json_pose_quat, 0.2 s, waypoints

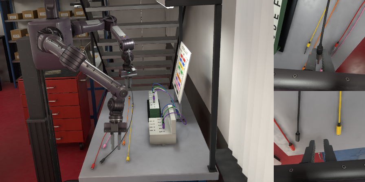R 406 -446 915, -3 -42 -91, 100 -8 0, 19. L 454 163 1032, -4 11 -99, -94 -34 0, 12. Base. Camera 549 -1727 1630, -2 95 -32, 100 1 -5
{"right": {"position": [0.406, -0.446, 0.915], "rotation": [0.147, 0.719, 0.661, -0.157], "gripper": 0.019}, "left": {"position": [0.454, 0.163, 1.032], "rotation": [0.033, -0.818, 0.572, 0.047], "gripper": 0.012}, "base": [0.000, 0.000, 0.000]}

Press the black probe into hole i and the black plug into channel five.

{"left": {"position": [0.453, 0.163, 1.032], "gripper": 0.000}}
